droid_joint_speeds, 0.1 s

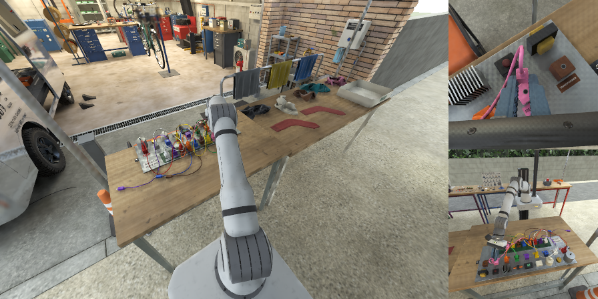R joints 24 63 55 -10 25 13, 837 -361 80, 54 -31 -78, -50 -87 1, 13. Torso joints 523. Base. Camera -7 105 708, 60 -39 -70, -54 -84 0

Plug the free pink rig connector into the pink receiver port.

[-0.01, -0.15, 0.42, -0.12, -0.26, 0.14, 1.00, 0.000, 0.000, 0.000, 0.00]
